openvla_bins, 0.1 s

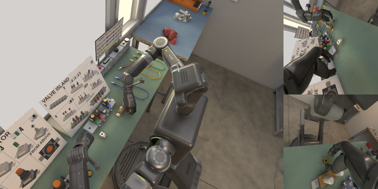R -75 99 1198, -17 59 79, 35 79 -51, 32, tips 15 23 125, 24 70 125, 6 70 125, -10 40 66, -22 39 60. L -310 261 946, -54 35 76, -42 67 -61, 29, tips 15 -25 125, 24 -69 125, 6 -69 125, -10 -40 66, -21 -39 59. Base. Camera 1065, 17 -58 -79

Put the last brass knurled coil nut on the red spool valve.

127 131 132 128 128 128 82 128 130 128 128 127 128 128 127 128 128 128 128 128 128 128 128 128 128 128 128 128 76 128 128 128 128 128 128 128 128 128 128 128 128 128 128 128 128 128 128
